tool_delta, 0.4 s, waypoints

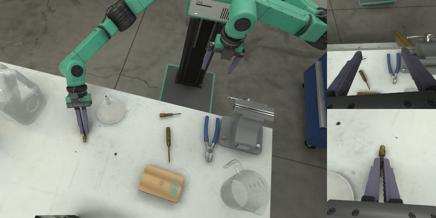R -246 821 288, 9 70 -71, -99 0 -12, 6. L 229 634 461, 0 100 0, 98 0 -18, 80. Camera 836, 6 90 42, 100 -7 0

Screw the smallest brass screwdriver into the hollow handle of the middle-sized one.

R540484465506501493494 L468511501526500462447
